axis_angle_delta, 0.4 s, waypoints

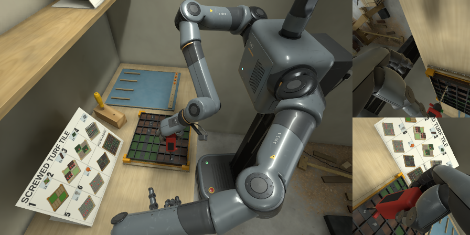R 453 149 1099, 1 -26 -97, 99 11 -2, 34, tips 25 20 123, 26 73 125, 6 69 124, -14 43 57. L 487 368 1037, -3 -97 -24, 76 -18 63, 94, tips 17 8 123, 29 -101 125, 6 -103 125, -13 -40 67. Base. Camera 448 561 1726, -3 -63 -77, -100 5 0

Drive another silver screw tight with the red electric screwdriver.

right position: -0.3 -2.0 1.7; rotation: 0.01 -0.04 -1.00 10.4; gripper: 1.9; thumb: 0.1 4.9 -2.3; index: -0.2 -2.8 -1.0; middle: 0.0 -2.3 -1.1; ring: 0.0 0.0 0.0
left position: 0.0 -0.1 0.0; gripper: 9.4; thumb: 0.0 0.0 0.0; index: 0.0 0.0 0.0; middle: 0.0 0.0 0.0; ring: 0.0 0.0 0.0
base: 0.0 0.0 0.0
